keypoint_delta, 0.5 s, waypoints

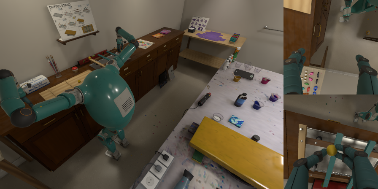R -248 715 1576, 0 100 -1, -40 0 -92, 17, tips 0 -17 143, 12 19 145, -12 17 145. L -753 664 625, -1 100 1, 88 1 -48, 126, tips 0 75 145, 12 -74 146, -12 -74 147. Base. Camera 1007, 0 67 74, 100 0 0

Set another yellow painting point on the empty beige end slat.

R586496563499501485503501517t500520491i500479492m500484493 L500499501500500497500501498i500500500 B500499500
